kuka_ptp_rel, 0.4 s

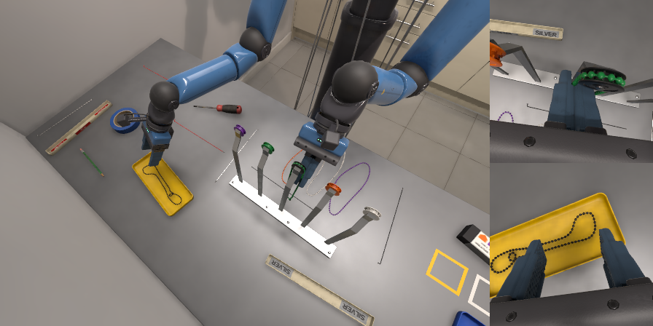R joints 20 20 81 -8 -67 -167, 634 -451 106, 48 -31 -82, -54 -84 0, 60. L joints -29 12 113 -14 -87 -163, 567 7 230, 64 -8 -77, -13 -99 0, 4. Torso joints 779. Base. Camera 785 4 712, -37 -25 -90, -45 89 -6

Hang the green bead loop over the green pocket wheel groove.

L: PTP_REL {A1 2.05, A2 0.57, A3 3.48, A4 1.28, A5 -3.58, A6 -2.49}
L: GRIP(0.0)
